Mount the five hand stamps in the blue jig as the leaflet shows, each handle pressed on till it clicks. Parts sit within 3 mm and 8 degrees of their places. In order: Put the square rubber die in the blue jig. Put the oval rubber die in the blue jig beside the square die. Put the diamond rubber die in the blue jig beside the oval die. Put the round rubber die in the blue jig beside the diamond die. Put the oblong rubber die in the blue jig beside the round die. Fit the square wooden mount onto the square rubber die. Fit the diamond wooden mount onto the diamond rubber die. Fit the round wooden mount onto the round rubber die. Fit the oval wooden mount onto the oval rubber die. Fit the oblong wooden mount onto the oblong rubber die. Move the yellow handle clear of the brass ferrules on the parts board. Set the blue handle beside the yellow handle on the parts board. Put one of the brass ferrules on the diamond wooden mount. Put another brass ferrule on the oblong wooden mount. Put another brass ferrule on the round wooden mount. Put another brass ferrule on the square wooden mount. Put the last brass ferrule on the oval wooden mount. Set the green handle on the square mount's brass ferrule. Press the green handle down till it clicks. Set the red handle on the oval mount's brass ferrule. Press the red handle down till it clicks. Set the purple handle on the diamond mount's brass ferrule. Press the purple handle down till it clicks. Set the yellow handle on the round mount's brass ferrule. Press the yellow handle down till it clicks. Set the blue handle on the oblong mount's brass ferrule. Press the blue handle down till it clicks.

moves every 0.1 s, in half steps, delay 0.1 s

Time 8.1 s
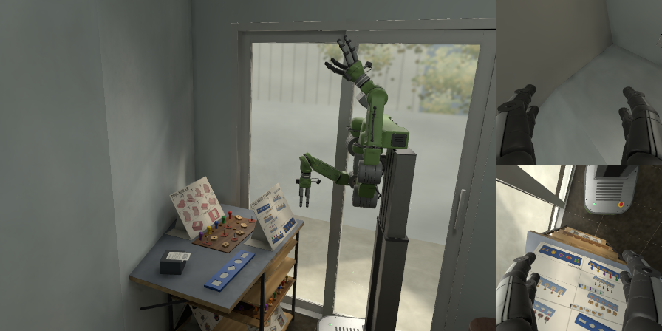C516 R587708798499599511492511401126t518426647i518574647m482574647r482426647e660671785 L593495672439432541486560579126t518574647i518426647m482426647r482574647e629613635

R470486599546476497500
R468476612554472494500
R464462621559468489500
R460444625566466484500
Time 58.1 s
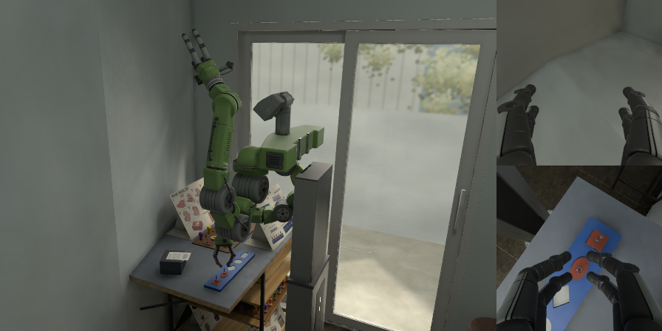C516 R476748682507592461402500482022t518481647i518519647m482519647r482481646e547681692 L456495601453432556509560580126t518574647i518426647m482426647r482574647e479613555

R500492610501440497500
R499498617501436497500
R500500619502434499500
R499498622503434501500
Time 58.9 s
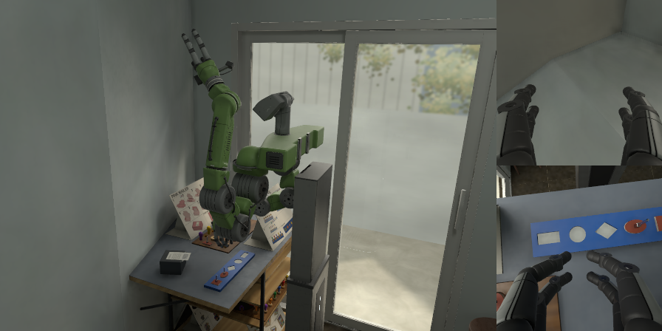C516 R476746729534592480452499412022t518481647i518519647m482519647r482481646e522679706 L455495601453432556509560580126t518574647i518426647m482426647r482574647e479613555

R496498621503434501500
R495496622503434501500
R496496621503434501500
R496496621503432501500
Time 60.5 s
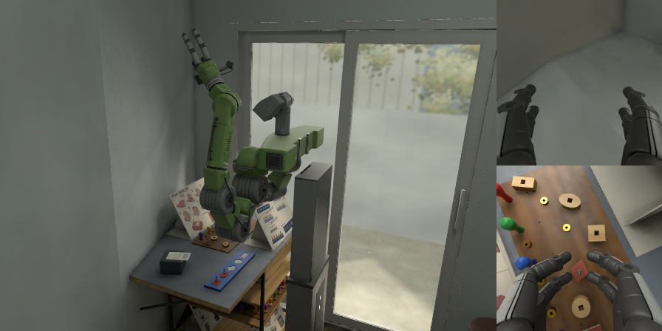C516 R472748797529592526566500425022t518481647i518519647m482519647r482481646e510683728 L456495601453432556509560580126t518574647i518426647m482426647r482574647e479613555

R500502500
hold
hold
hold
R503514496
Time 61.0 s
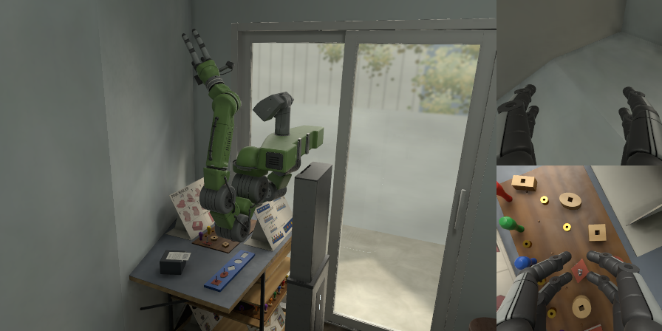C516 R472749797529592526566500425022t518481647i518519647m482519647r482481646e510683728 L455495602453432556509560580126t518574647i518426647m482426647r482574647e479613555

R503532496
R501540497
R502534499
R502522499
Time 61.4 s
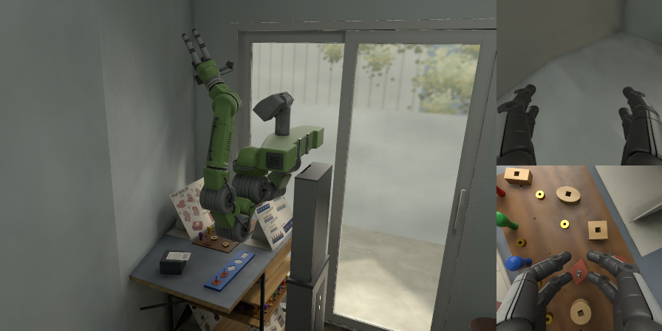C516 R472754797530592526566500425022t518481647i518519647m482519647r482481646e509683729 L456495602453432556509560580126t518574647i518426647m482426647r482574647e479613555

hold
hold
R504498498
Rt500503500i500497500m500497500r500502500
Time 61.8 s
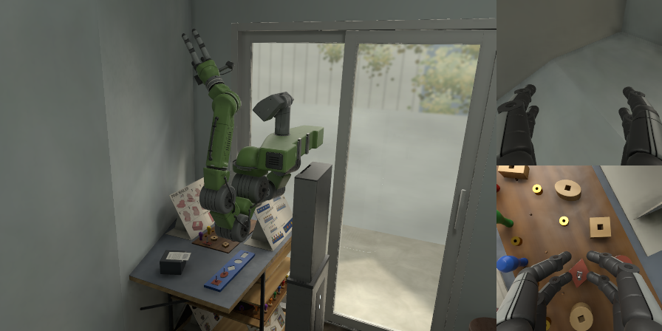C516 R472757797529592526566500425022t518481647i518519647m482519647r482481646e509683729 L455495602453432556509560580126t518574647i518426647m482426647r482574647e479613555

Rt500505500i500495500m500495500r500504500
Rt500505500i500495500m500495500
Rt500505500i500495500m500495500r500504500
Rt500505500i500495500m500495500r500504500
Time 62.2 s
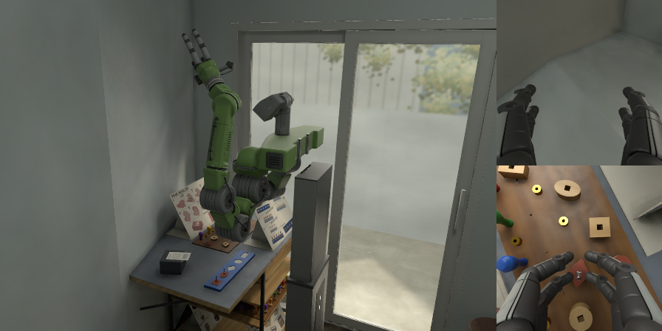C516 R472757797529592526566500425013t518486647i518515647m482515647r482483646e509683729 L455495602453432556509560580126t518574647i518426647m482426647r482574647e479613555

Rt500505500i500495500m500495500r500504500
Rt500505500i500495500m500495500r500504500
Rt500505500i500495500m500495500r500504500
Rt500504500i500495500m500495500r500504500
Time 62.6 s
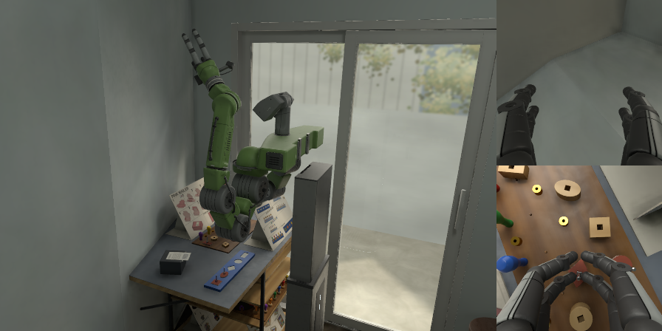C516 R472757797529592526566500425002t518492647i518510647m482510647r482488646e509683729 L455495602453432556509560580126t518574647i518426647m482426647r482574647e479613555

Rt500501500i500498500m500499500r500501500
Rt500503498i500494497m500494497r500505498
hold
Ri500495497
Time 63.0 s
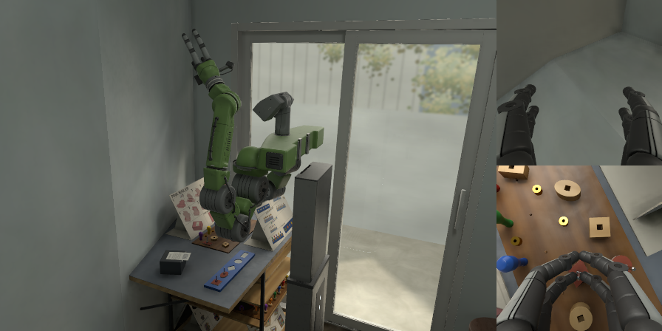C516 R472757796529592526566500425000t518494647i518507647m482508647r482489647e509683729 L455495602453432556509560580126t518574647i518426647m482426647r482574647e479613555

Ri500496498
hold
R502494499
R504474494500498500500
R503452485
R508436458500494500500
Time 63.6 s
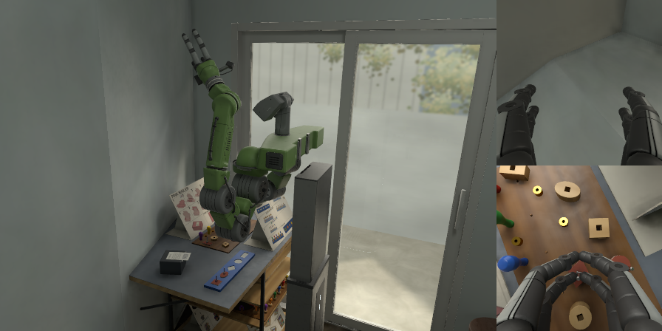C516 R472755796529592526566500425000t518494646i518507646m482508647r482489647e510683728 L455495602453432556509560580126t518574647i518426647m482426647r482574647e479613555

R512430431500490500500t500502499i500496498
R516428416499488498500
R515426411499488498500
R514430412499490498500
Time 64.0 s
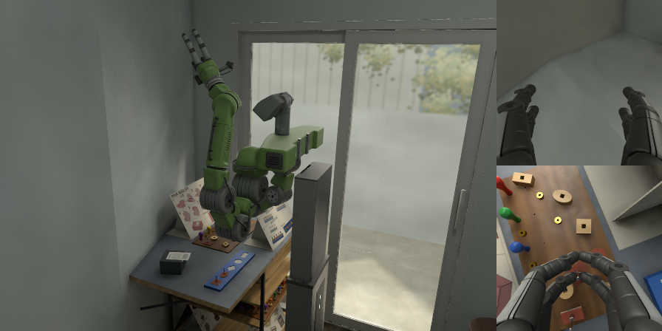C516 R474741784527592528571501430000t518494646i518507646m482508647r482489647e517688717 L456495602453432556509560580126t518574647i518426647m482426647r482574647e479613555

R512436418499490498500
R509448435496492497500
R509462455496494497500
R506480477
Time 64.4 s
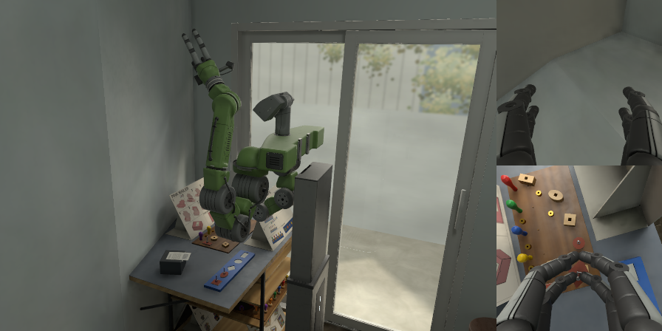C516 R476727767524592531576501436000t518494646i518507646m482508647r482489647e524688707 L455495601453432556509560580126t518574647i518426647m482426647r482574647e479613555

hold
hold
hold
R503498501500500500500
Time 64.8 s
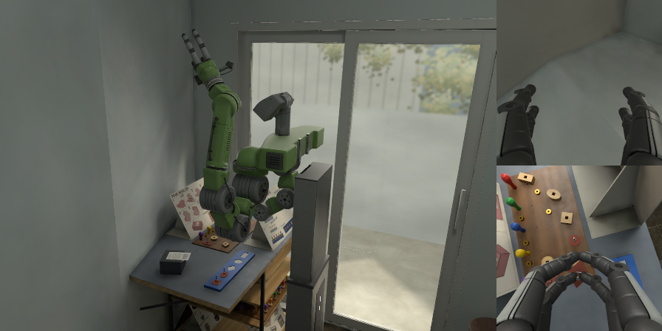C516 R477725764525592530577500437000t518494646i518507646m482508647r482489647e525687706 L455495602453432556509560580126t518574647i518426647m482426647r482574647e479613555

B499499501
B497497502
B496496503
Ri500497498
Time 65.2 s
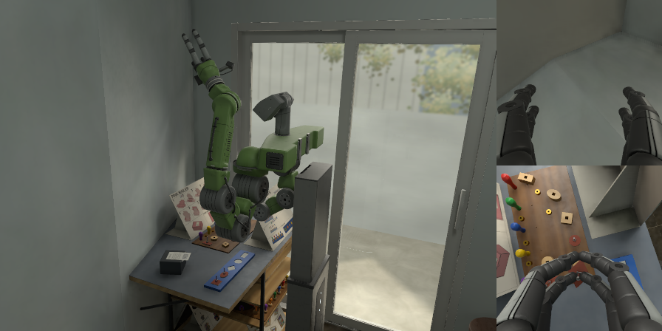C516 R477724764525592531577500437000t518494646i518507646m482508647r482489647e525687706 L456495601453432556509560580126t518574647i518426647m482426647r482574647e480613555

Rt500502499
hold
hold
Ri500496499
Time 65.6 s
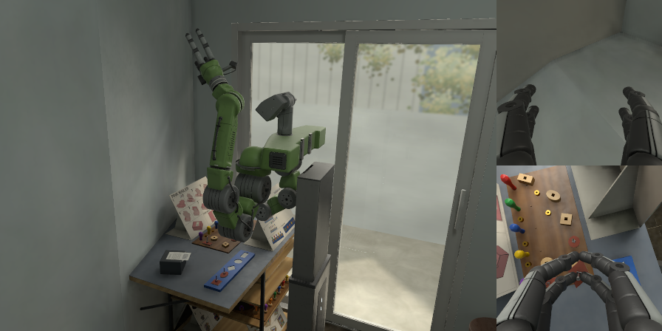C516 R478724764525592530578500437000t518494646i518507646m482508647r482489647e526687707 L458495602453432556508560580126t518574647i518426647m482426647r482574647e481613555

hold
hold
hold
hold
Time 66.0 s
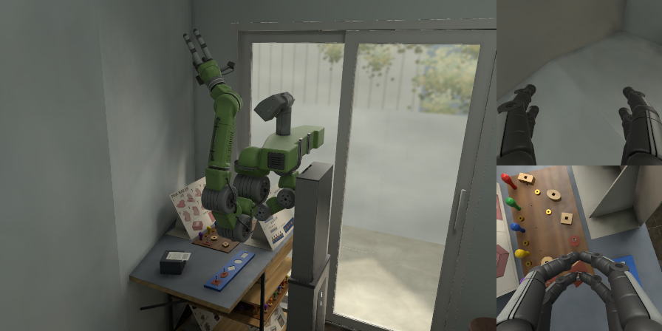C516 R477724764525592531578500437000t518494646i518507646m482508647r482489647e526687707 L457495601453432556508560580126t518574647i518426647m482426647r482574647e481613555

hold
R504512473500494500500
R510526444500488500500
R515540414500482500500
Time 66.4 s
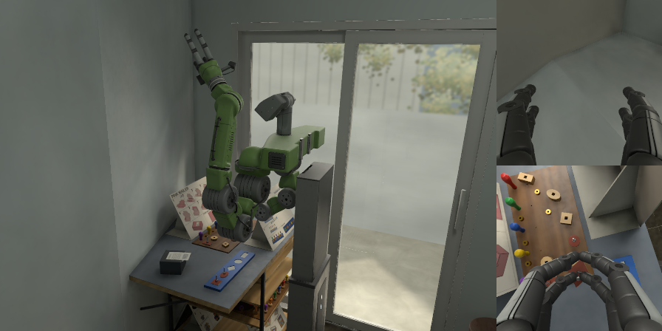C516 R477725762524592531579500438000t518494646i518507646m482508647r482489647e527687705 L457495602453432556508560580126t518574647i518426647m482426647r482574647e481613555

R518548397500478500500
R520552389500478500500
R520554387498478501500
R518556388497476499500
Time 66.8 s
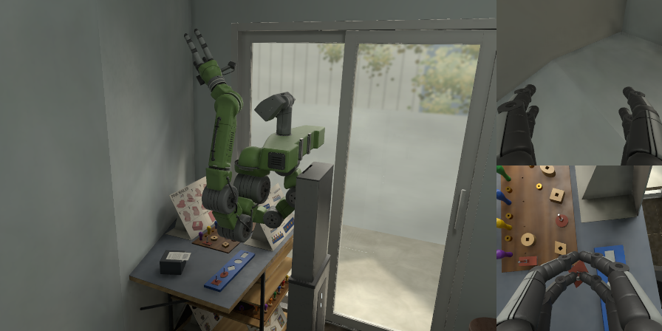C516 R480735741519592535587500451000t518494646i518507646m482508647r482489647e540692696 L457495601453432556508560580126t518574647i518426647m482426647r482574647e481613555

R518556388497476499500
R517554391498476501500
R516552394498478501500
R514542412497482499500
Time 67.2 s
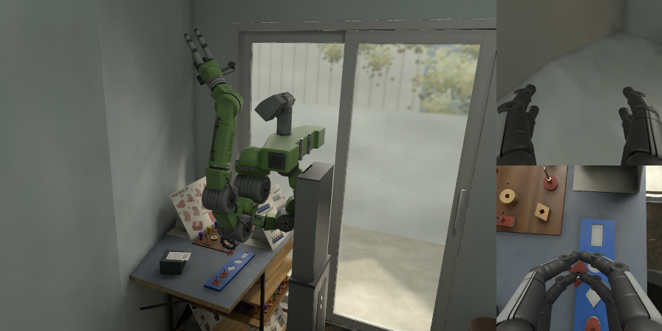C516 R484746718513591538594500467000t518494646i518507646m482508647r482489647e552694693 L457495601453432556508560580126t518574647i518426647m482426647r482574647e481613555

R511532436496488500500
R505516466496494500500
hold
R502500499498500501500
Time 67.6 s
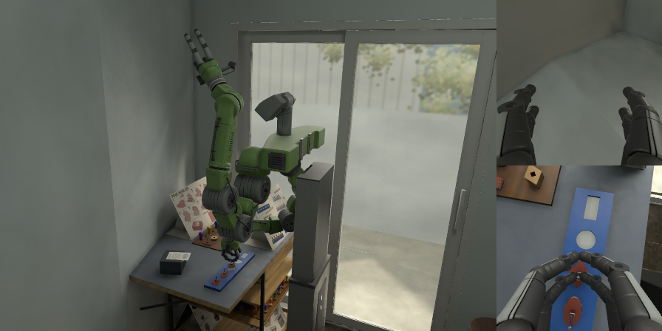C516 R486753703509592539597500476000t518494646i518507646m482508647r482489647e555695694 L457495601453432556508560580126t518574647i518426647m482426647r482574647e481613555

hold
hold
R501500502
hold
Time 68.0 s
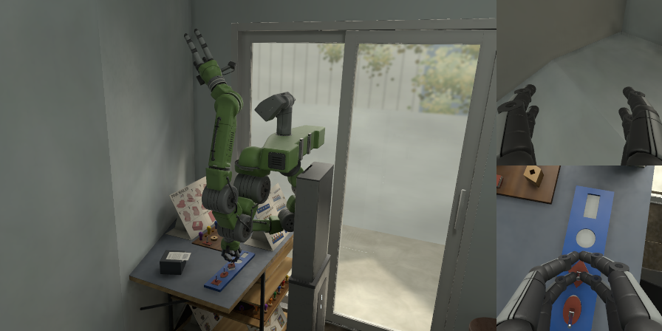C516 R486753703509592538597500476000t518494646i518507646m482508647r482489647e555695694 L457495601453432556508560580126t518574647i518426647m482426647r482574647e481613555

hold
hold
R500502500500498500500
R500506500
R502508499500498500500
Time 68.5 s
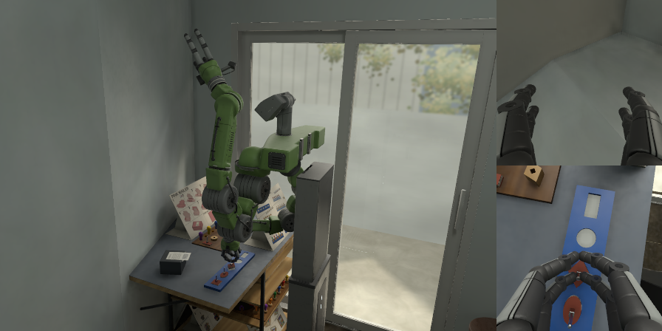C516 R485754703509592538597500477000t518494646i518507646m482508647r482489647e555695694 L457495601453432556508560580126t518574647i518426647m482426647r482574647e481613555

R503510501
R501510502
R501510502
hold
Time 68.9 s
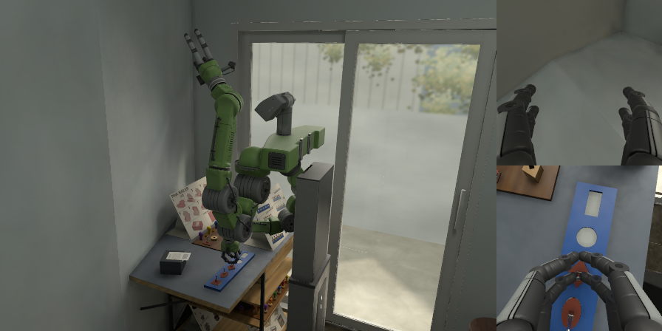C516 R485756703509592538597500478000t518494646i518507646m482508647r482489647e555695694 L457495601453432556508560580126t518574647i518426647m482426647r482574647e481613555

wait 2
Rm500495498
Rt500498500i500500499m500499499r500501499
Rt500492500i500507500m500506500r500495500
Rt500488500i500512500m500510500r500492500
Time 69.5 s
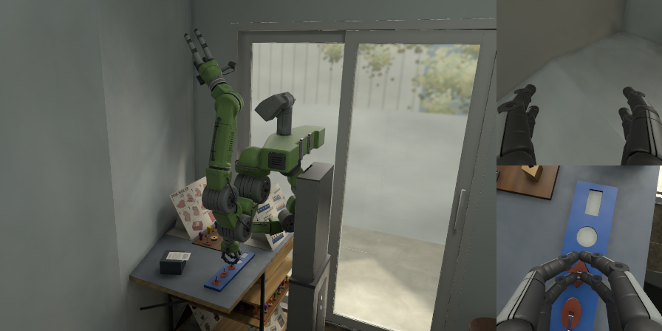C516 R485756703509592538597500478000t518492646i518507646m482509646r482489646e555695694 L457495601453432556508560580126t518574647i518426647m482426647r482574647e481613555

Ri500511501m500511500r500492501
Rm500507501
Rm500503500
hold
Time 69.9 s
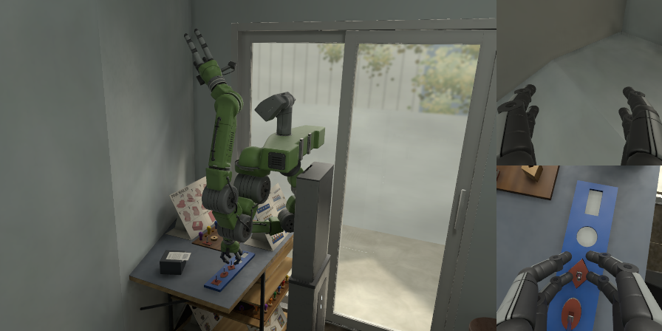C516 R485756703509592538597500478021t518481646i518519647m482519647r482481647e555695694 L457495601453432556508560580126t518574647i518426647m482426647r482574647e481613555

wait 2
R503476501
R504454507500502500500
R502450535502510499500
R502460566504520498500
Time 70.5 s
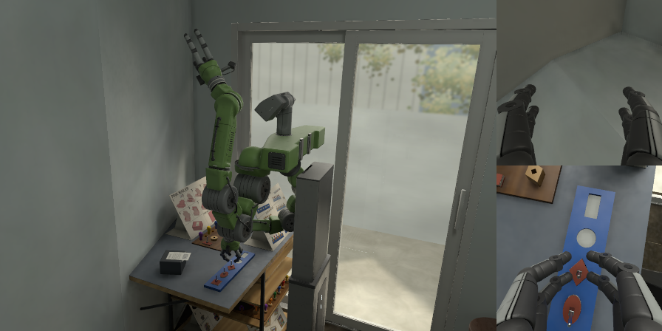C516 R485751703509592538597500477021t518481646i518519647m482519646r482481647e556694694 L457495601453432556508560580126t518574647i518426647m482426647r482574647e481613555

R503476595507530496500
R505490612510536497500
R505496621510538497500
R505496625509538496500
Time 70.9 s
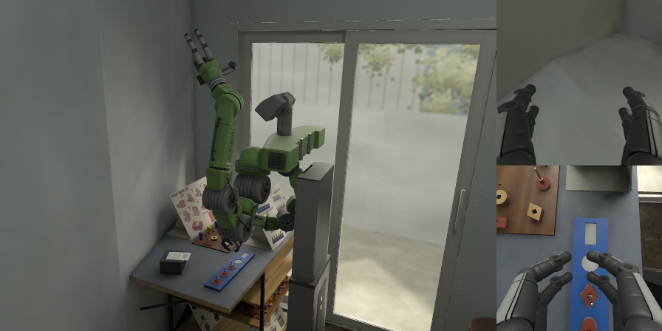C516 R486746721518590539591500458021t518481646i518519647m482519646r482481647e551693693 L457495601453432556508560580126t518574647i518426647m482426647r482574647e481613555

R504496628508538494500
R504496628511540495500
R503496626511540495500
R503496626508538494500
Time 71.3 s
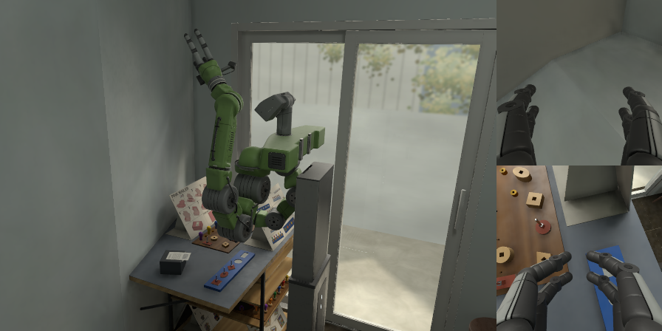C516 R487745747533587536575499434021t518481646i518519647m482519646r482481647e538693697 L457495601453432556508560580126t518574647i518426647m482426647r482574647e481613555

R503500626508536494500
R504506619508534494500
R503512595505526497500
R502516566504514498500
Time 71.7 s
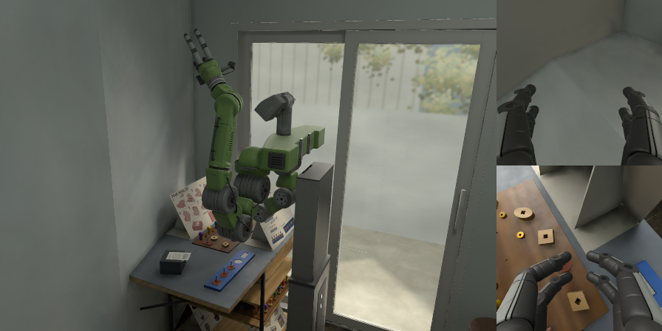C516 R488746773547584529554499416021t518481646i518519647m482519646r482481647e522689711 L457495602452432556508560580126t518574647i518426647m482426647r482574647e481613555

R504512534
R503504510503500501500e496508506
hold
hold
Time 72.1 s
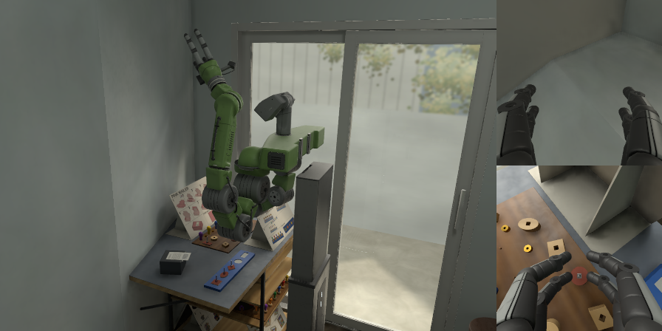C516 R488748782549583527549499413021t518481646i518519647m482519646r482481647e517688718 L457495602453432556508560580126t518574647i518426647m482426647r482574647e481613555

hold
hold
R501518502e496486504
R501534502e494488505
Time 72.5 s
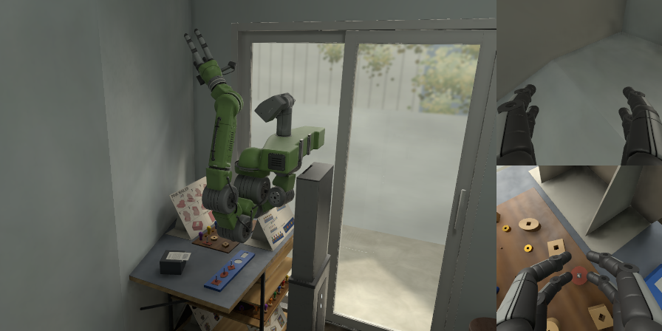C516 R488748782549583527549500413021t518481646i518519647m482519646r482481647e518688718 L457495601453432556508560580126t518574647i518426647m482426647r482574647e481613555

R501540502
R502538499
R500520500501500502500
hold
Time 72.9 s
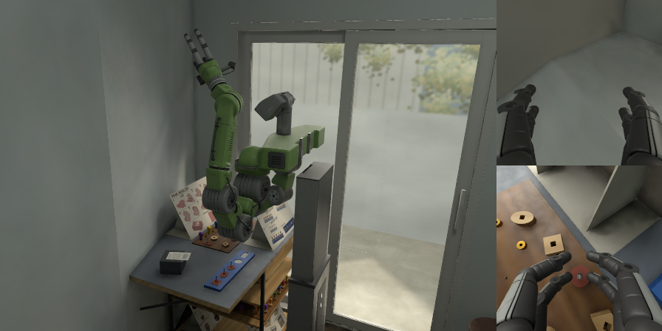C516 R488756782549583527549500413021t518481646i518519647m482519646r482481647e516687719 L457495602453432556508560580126t518574647i518426647m482426647r482574647e481613555

hold
hold
hold
R503500501
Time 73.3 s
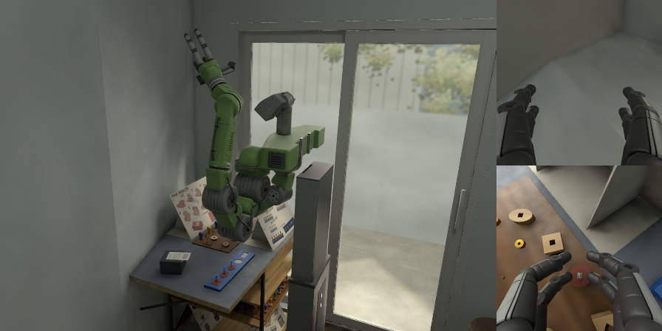C516 R488757782549583527549500413021t518481646i518519647m482519646r482481647e516687719 L457495602453432556508560580126t518574647i518426647m482426647r482574647e481613555

Rt500504501i500495500m500495500r500506500
hold
Rt500504500i500495500r500506500
Rt500506500i500495500m500495500r500506500
Rt500506500i500495500m500495500r500506500
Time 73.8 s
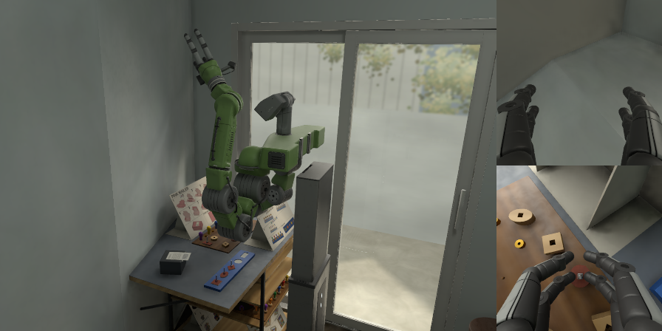C516 R488757782549583527549500413012t518486647i518514647m482514646r482487647e516687719 L457495602453432556508560580126t518574647i518426647m482426647r482574647e481613555

Rt500505500i500495500m500495500r500506500
Rt500506500i500495500m500495500r500506500
Rt500505500i500495500m500499500r500502499
Rt500501499i500498499m500497499r500504498
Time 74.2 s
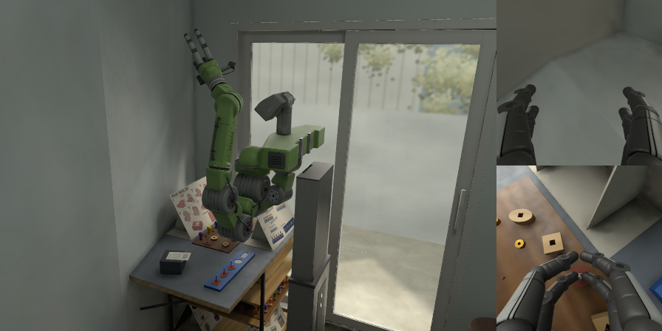C516 R488757782549583527549500413000t518493647i518508647m482511647r482491648e516687719 L457495602453432556508560580126t518574647i518426647m482426647r482574647e481613555

Rt500503498i500494497m500492497r500509496
Rt500506496i500489494m500487494r500514494
Rt500508496i500488494m500486493r500515493
Rt500502499i500497499m500495498r500506498
Ri500498499m500495498
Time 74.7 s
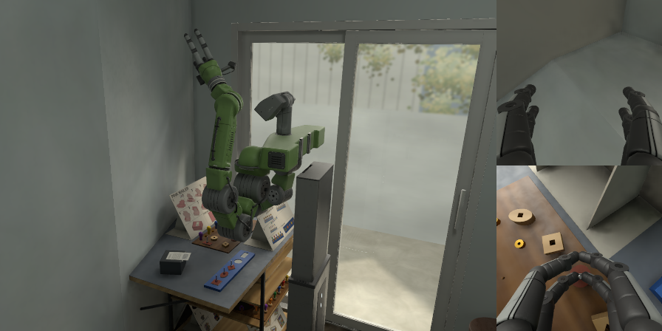C516 R488757782549583527549500413000t518494646i518506645m482510646r482493647e516687719 L457495602453432556508560580126t518574647i518426647m482426647r482574647e481613555

R501488497r500506497
R502468495t500502499
R498456474500492500500
R492456444500482500500
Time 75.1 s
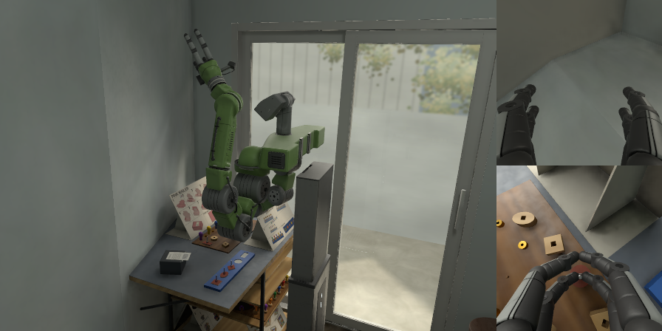C516 R487753781548583528549500413000t518494646i518507646m482510647r482492647e517687718 L457495602453432556508560580126t518574647i518426647m482426647r482574647e481613555

R492466417500474500500
R495476397500470500500
R503490386497468499500
R513502384499466498500
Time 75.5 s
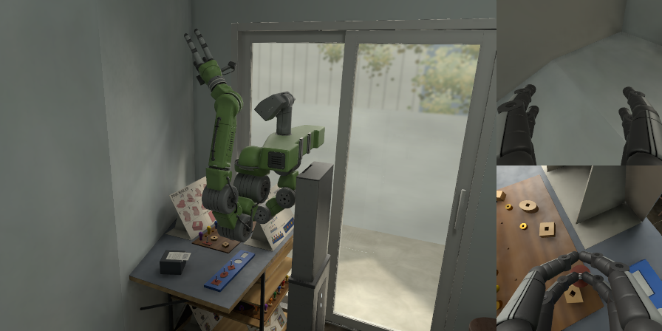C516 R486746763541583537566501425000t518494646i518507646m482510647r482492647e526690706 L457495601453432556508560580126t518574647i518426647m482426647r482574647e481613555

R522510384499466498500
R527516384499468498500
R529520387497470499500
R529522389497470499500
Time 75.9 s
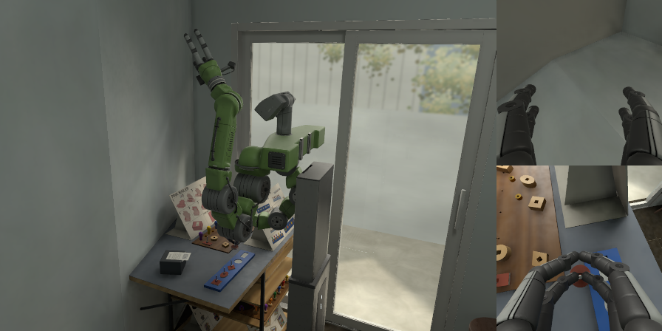C516 R489748738532583547582501443000t518494646i518507646m482510647r482492647e543693694 L457495601453432556508560580126t518574647i518426647m482426647r482574647e481613555

R526522404497474499500
R518522428497484499500
R511518454497492499500
hold
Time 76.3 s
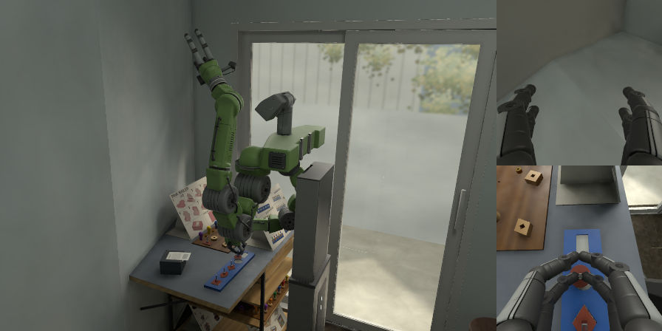C516 R493752720524583551590501457000t518494646i518507646m482510647r482492647e555692693 L458495601453432556508560580126t518574647i518426647m482426647r482574647e481613555

R501504497
Re503510501
R502500499500500500500
hold
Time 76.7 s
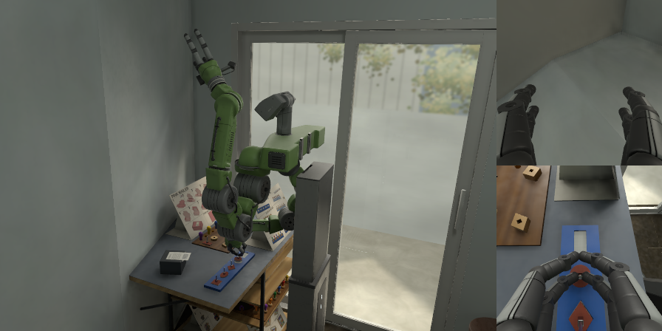C516 R493753719524583551591500458000t518494646i518507646m482510647r482492647e555692693 L457495601453432556508560580126t518574647i518426647m482426647r482574647e481613555

R503500501
hold
hold
R501504502
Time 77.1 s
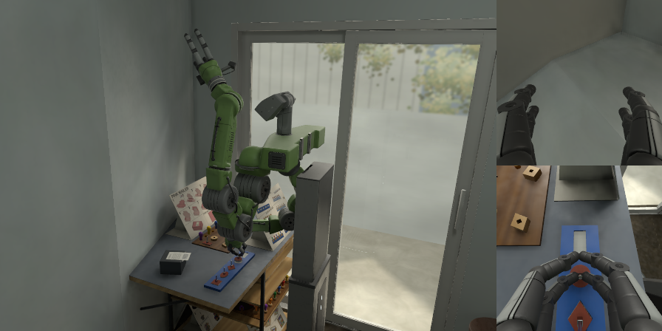C516 R494753719524583551591500458000t518494646i518507646m482510647r482492647e555693693 L457495601453432556508560580126t518574647i518426647m482426647r482574647e481613555

R501508502
R501510502
R503510501
R503510501
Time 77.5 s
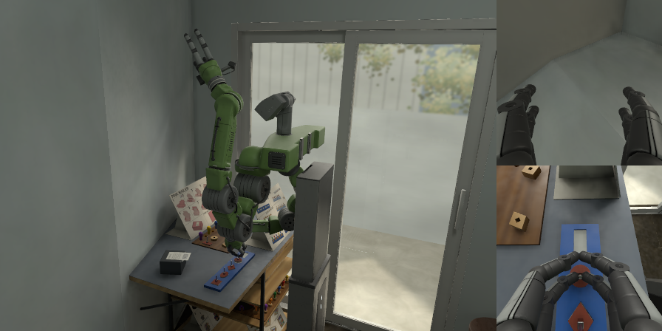C516 R494755719524583551591500458000t518494646i518507646m482510647r482492647e555693693 L457495601453432556508560580126t518574647i518426647m482426647r482574647e481613555

R503510501
R501506502
hold
Rr500506498
hold
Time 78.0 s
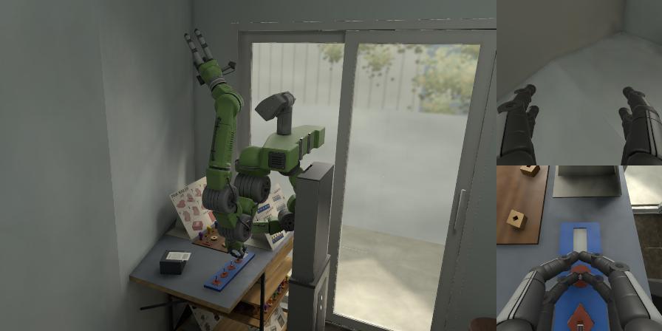C516 R494756719524583551591500458000t518494646i518507646m482511647r482493647e555693693 L457495601453432556508560580126t518574647i518426647m482426647r482574647e481613555

hold
Rt500498500i500501500m500498499r500502499
Rt500492501i500507501m500504500r500494500
Rt500488501i500511501m500508500r500489500
Ri500511501m500508500r500489500
Ri500507500
Rr500497500
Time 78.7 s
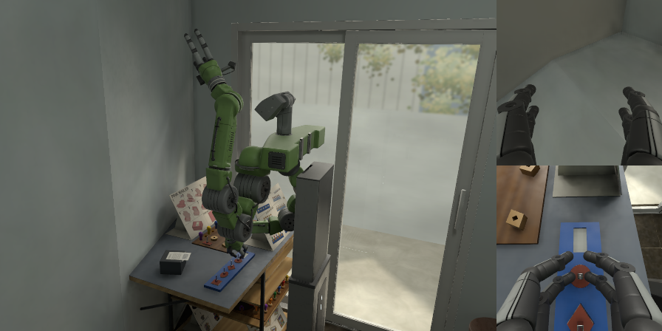C516 R494756719524583551591500458017t518483647i518516647m482517647r482484647e555693693 L457495601453432556508560580126t518574647i518426647m482426647r482574647e481613555

hold
hold
hold
R501470502
R498440505498506501500
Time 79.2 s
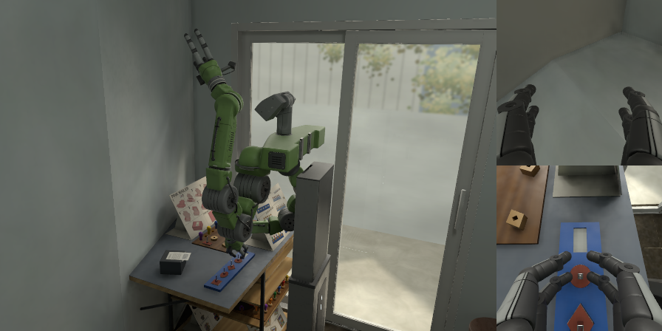C516 R494756719524583551591500458022t518481647i518519647m482519647r482481647e555693693 L457495601453432556508560580126t518574647i518426647m482426647r482574647e481613555

R483438524496526502500
R466452544496548502500
R454466555496560502500
R452476555497562504500
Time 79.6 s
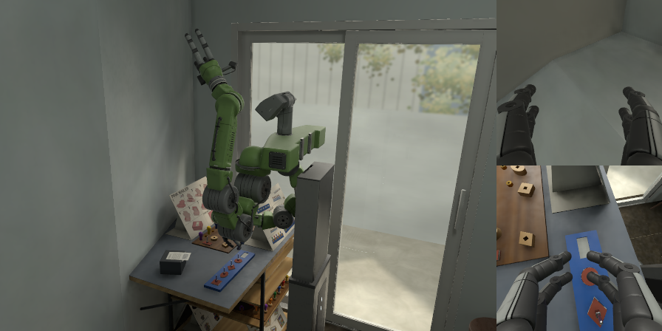C516 R489744725534584542578500437022t518481647i518519647m482519647r482481647e547690693 L458495601453432556508560580126t518574647i518426647m482426647r482574647e481613555

R452480555496564504500
R454480555496564506500
R455478554498562505500
R456480551499562507500
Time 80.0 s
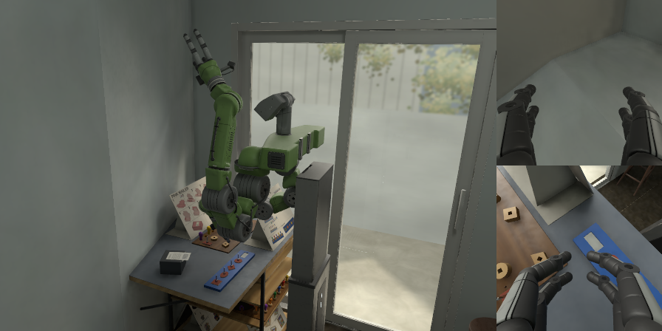C516 R478740736546586520541500409022t518481647i518519647m482519647r482481647e526682699 L457495601452432556508560580126t518574647i518426647m482426647r482574647e481613555

R454480552499562507500
R454482552499562507500e430434562
R452480551500562509500e437440565
R452480551502562508500e446452563
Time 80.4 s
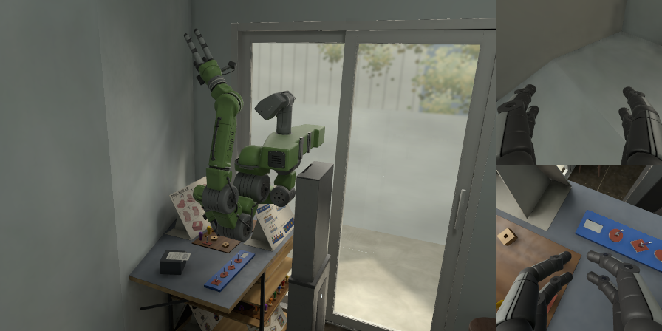C516 R468736746547588497495500400022t518481647i518519647m482519647r482481647e509669712 L457495601452432556508560580126t518574647i518426647m482426647r482574647e481613555

R454482550502562508500
R451478549503562510500
R451480549504562507500
R453482548505558506500
